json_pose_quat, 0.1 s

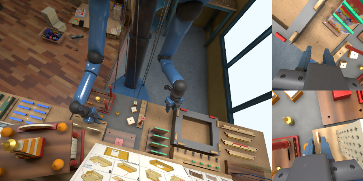R 560 -115 864, 0 50 -87, 100 0 -1, 20. L 403 323 999, 22 13 -97, 50 -86 0, 35. Base. Camera 764 65 1822, -47 1 -89, -22 97 13
{"right": {"position": [0.560, -0.115, 0.864], "rotation": [0.185, -0.684, -0.682, -0.181], "gripper": 0.020}, "left": {"position": [0.403, 0.323, 0.999], "rotation": [0.034, -0.958, -0.258, -0.124], "gripper": 0.035}, "base": [0.000, 0.000, 0.000]}

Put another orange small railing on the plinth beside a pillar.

{"right": {"position": [0.560, -0.114, 0.862], "rotation": [0.184, -0.684, -0.682, -0.181]}}
